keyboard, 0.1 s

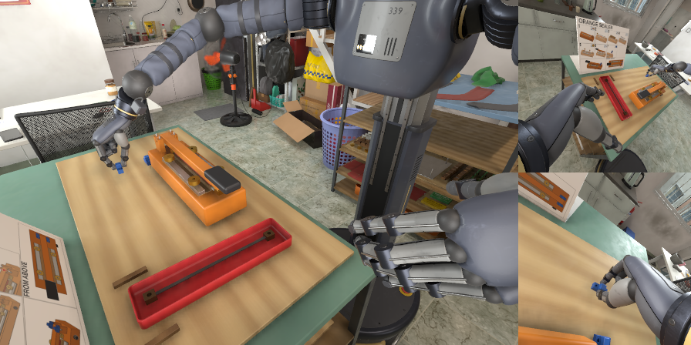R -400 381 655, 0 100 0, -87 0 -48, 2, tips 15 35 124, 16 59 126, 6 45 63, -10 42 56, -22 42 51. L 148 186 213, -19 57 80, 92 -18 34, 96, tips 15 12 123, 21 -106 124, 4 -106 125, -13 -107 122, -28 -104 102. Base. Camera 441, -2 54 84, 100 3 0

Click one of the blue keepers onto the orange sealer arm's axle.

R> d2 r4 w1 x2
